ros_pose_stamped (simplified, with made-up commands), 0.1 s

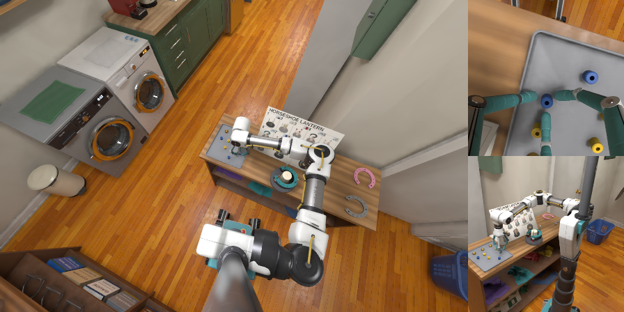R 530 94 28, 0 0 -100, 40 92 0, 30, tips 0 -21 199, 19 11 199, -19 11 199. Base. Camera 60 11 1015, 40 10 -91, 25 -97 0
pose: {position: {x: 0.5301, y: 0.0943, z: 0.0277}, orientation: {x: -0.202, y: -0.979, z: 0.000, w: 0.000}}
gripper: {position: 0.0301}
thumb: {thumb_x: 0.0000, thumb_y: -0.0214, thumb_z: 0.1992}
index: {index_x: 0.0185, index_y: 0.0105, index_z: 0.1995}
middle: {middle_x: -0.0188, middle_y: 0.0108, middle_z: 0.1991}
base: {forward: 0.0000, left: 0.0000, turn_left: 0.000}

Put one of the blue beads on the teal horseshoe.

pose: {position: {x: 0.5297, y: 0.0943, z: 0.0189}, orientation: {x: -0.202, y: -0.979, z: 0.000, w: -0.001}}
gripper: {position: 0.0305}
thumb: {thumb_x: 0.0000, thumb_y: -0.0216, thumb_z: 0.1992}
index: {index_x: 0.0188, index_y: 0.0104, index_z: 0.1992}
middle: {middle_x: -0.0191, middle_y: 0.0109, middle_z: 0.1992}
base: {forward: 0.0000, left: 0.0001, turn_left: 0.000}
